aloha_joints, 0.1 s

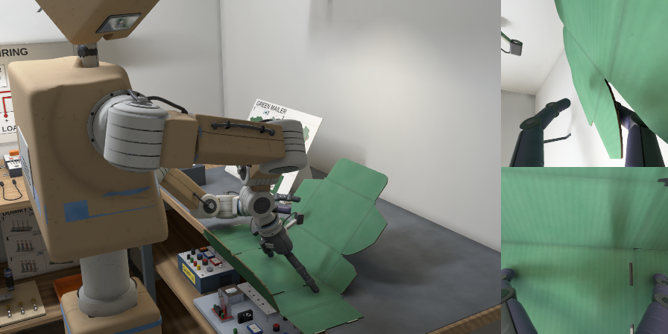R joints 79 -5 -118 76 -57 -29 -99, 438 -53 -3, 41 0 -91, 1 -100 1, 126, tips 0 -102 126, 0 103 128. L joints 39 8 -72 21 36 60 20, 548 97 110, 57 -80 20, 69 33 -64, 44, tips 0 31 146, 0 -29 147. Torso joints 581. Base. Camera -185 -1086 659, 42 85 -30, 89 -45 -2
[0.674, 0.143, -1.262, 0.359, 0.625, 1.043, 0.345, 0.35, 0.000, 0.031, 0.146, 0.000, -0.029, 0.147, 1.379, -0.094, -2.067, 1.320, -1.001, -0.500, -1.732, 1.00, 0.000, -0.102, 0.126, 0.000, 0.103, 0.128, 0.581, 0.000, 0.000, 0.000]

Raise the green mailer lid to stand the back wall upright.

[0.667, 0.136, -1.196, 0.331, 0.586, 1.178, 0.204, 0.32, 0.000, 0.027, 0.146, 0.000, -0.030, 0.147, 1.370, -0.105, -2.073, 1.301, -1.003, -0.496, -1.737, 1.00, 0.000, -0.102, 0.126, 0.000, 0.102, 0.128, 0.580, 0.000, 0.000, 0.000]
